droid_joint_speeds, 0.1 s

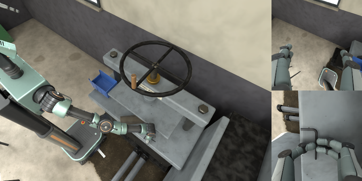R joints 26 51 26 -134 67 124, 374 -730 -2, 3 -7 -100, 99 17 2, 1, tips 0 -11 128, 12 8 129, -12 5 130. L joints 52 126 113 -67 97 -54, 302 486 682, 57 29 -77, 41 -91 -4, 126, tips 0 75 145, 12 -74 147, -12 -74 147. Torso joints 832. Camera 65 -825 1247, 41 33 -85, 62 -78 0

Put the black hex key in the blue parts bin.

[-0.18, 0.05, 0.29, 0.09, 0.11, 0.14, 1.00, 0.000, 0.000, 0.000, 0.000, 0.000, 0.000, 0.000, 0.000, 0.000, 0.01, -0.02, 0.00, -0.02, 0.02, 0.00, 0.00, 0.000, 0.000, 0.000, 0.000, 0.000, 0.000, 0.000, 0.000, 0.000, 0.000]
